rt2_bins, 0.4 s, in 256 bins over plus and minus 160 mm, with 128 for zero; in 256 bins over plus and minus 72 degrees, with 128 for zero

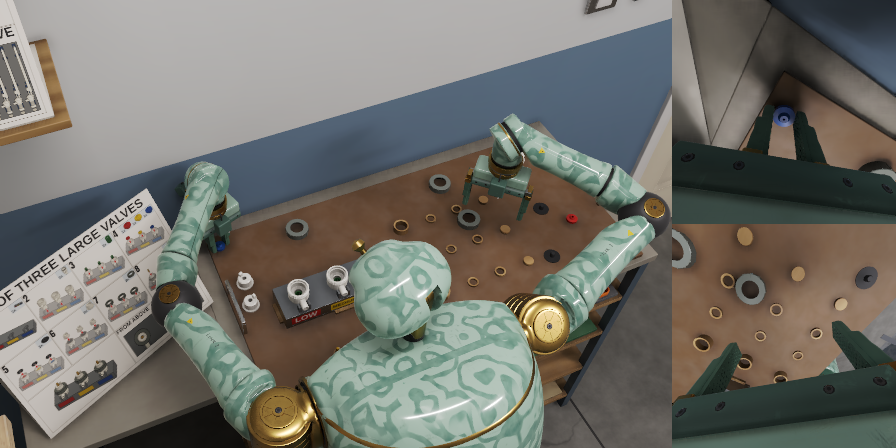R 445 -374 148, 0 0 -100, -71 -70 0, 110. L 676 192 34, 0 0 -100, 30 -95 0, 25. Base. Camera -355 362 1348, 58 -26 -78, -40 -92 1

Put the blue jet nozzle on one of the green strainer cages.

0 128 128 128 128 128 128 0 128 127 128 128 128 128 255 128 128 128
